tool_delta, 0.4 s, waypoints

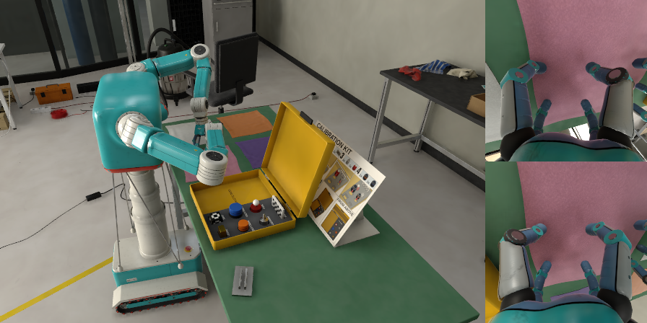R -140 923 1334, -9 97 25, 46 -18 87, 78, tips 0 -46 123, 46 0 123, 0 46 123, -46 0 123. L -185 921 1477, 8 97 -24, 89 -18 -42, 78, tips 0 46 123, 46 0 123, 0 -46 123, -46 0 123. Base. Camera 952, 0 56 83, 100 1 0

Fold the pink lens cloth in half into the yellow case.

R497497508500500500501i501500500m500501500r499500500 L500499510500500500501t500501499i500500500m500500500r500500500 B500500500
